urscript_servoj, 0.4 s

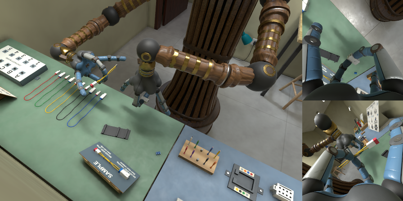R joints 59 56 -74 73 142 -82 93, 725 -241 1021, 0 100 0, 0 0 -100, 0, tips 0 -8 163, 132 0 168, 0 9 163, -132 0 168. L joints 14 71 -78 89 72 -99 70, 682 -77 916, -1 -4 -100, -100 0 1, 13, tips 0 16 161, 120 0 176, 0 -17 161, -128 0 172. Torso joints 292. Base. Camera 1151 198 1577, -57 -29 -77, -51 86 6
servoj([1.0349, 0.9730, -1.2877, 1.2788, 2.4783, -1.4363, 1.6271]) # right
rq_move(255) # right
set_thumb([0.000, -0.008, 0.163]) # right
set_index([0.132, 0.000, 0.168]) # right
set_middle([0.000, 0.009, 0.163]) # right
set_ring([-0.132, 0.000, 0.168]) # right
servoj([0.2528, 1.2450, -1.3559, 1.5447, 1.2535, -1.7240, 1.2242]) # left
rq_move(238) # left
set_thumb([0.000, 0.016, 0.161]) # left
set_index([0.120, 0.000, 0.176]) # left
set_middle([0.000, -0.017, 0.161]) # left
set_ring([-0.128, 0.000, 0.172]) # left
set_torso([0.292])
set_base([0.000, 0.000, 0.0000])

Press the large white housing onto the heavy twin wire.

servoj([1.0002, 0.9708, -1.2816, 1.2768, 2.4718, -1.4066, 1.6301]) # right
set_thumb([0.000, -0.005, 0.160]) # right
set_middle([0.000, 0.004, 0.159]) # right
servoj([0.3749, 1.1587, -1.2242, 1.6174, 1.3313, -1.6625, 1.3885]) # left
rq_move(254) # left
set_thumb([0.000, 0.004, 0.152]) # left
set_index([0.119, 0.000, 0.176]) # left
set_middle([0.000, 0.003, 0.146]) # left
set_ring([-0.130, 0.000, 0.171]) # left
set_base([0.000, 0.000, -0.0002])
